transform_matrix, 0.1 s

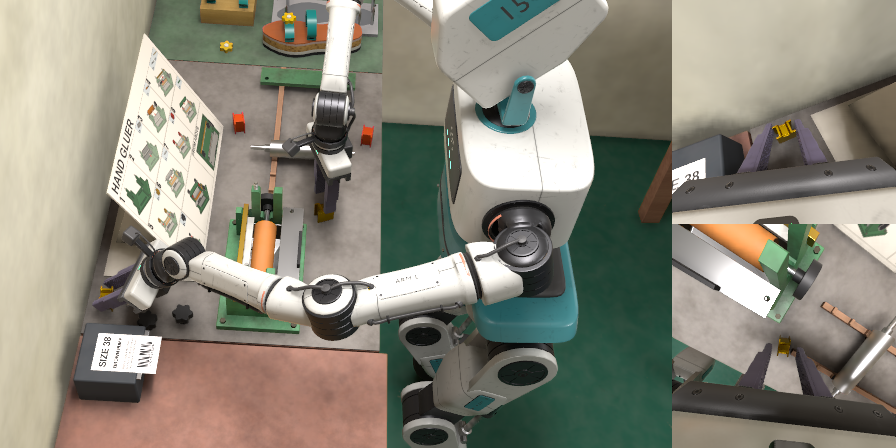R 353 -130 65, 0 0 -100, 36 -93 0, 44. L 768 105 36, 65 -18 -74, -27 -96 0, 40. Base. Camera 407 1136 1616, -4 -61 -79, -100 -1 5
right matrix: 0.933 0.359 -0.001 0.353 0.359 -0.933 -0.004 -0.130 -0.003 0.004 -1.000 0.065; gripper: 0.044
left matrix: 0.715 -0.268 0.646 0.768 -0.202 -0.963 -0.176 0.105 0.669 -0.004 -0.743 0.036; gripper: 0.040
base: 0.000 0.000 0.000

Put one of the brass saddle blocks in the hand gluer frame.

right matrix: 0.933 0.359 -0.001 0.353 0.359 -0.933 -0.004 -0.130 -0.003 0.003 -1.000 0.065
left matrix: 0.716 -0.268 0.645 0.763 -0.201 -0.964 -0.176 0.106 0.669 -0.004 -0.744 0.046; gripper: 0.001
